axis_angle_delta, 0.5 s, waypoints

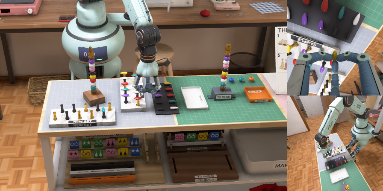R 530 235 84, 0 0 -100, 99 -17 0, 11, tips 0 -15 132, 11 6 132, -11 6 132. Base. Camera 1926 93 965, -84 8 -54, 8 100 1

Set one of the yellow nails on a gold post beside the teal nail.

position: 4.3 -11.2 0.3; rotation: -0.01 0.01 1.00 38.2; gripper: 0.0; thumb: 0.0 0.2 -0.2; index: -0.3 -0.4 -0.2; middle: 0.2 -0.1 -0.1
base: 0.0 0.0 0.0
